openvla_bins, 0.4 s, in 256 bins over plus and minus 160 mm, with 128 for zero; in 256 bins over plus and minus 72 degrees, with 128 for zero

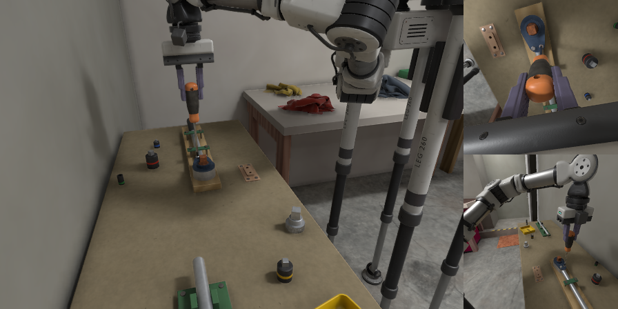R -95 -143 698, 4 91 42, -98 12 -17, 29. Camera 392, -4 -90 -44

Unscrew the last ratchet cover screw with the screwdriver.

128 124 126 128 142 135 47
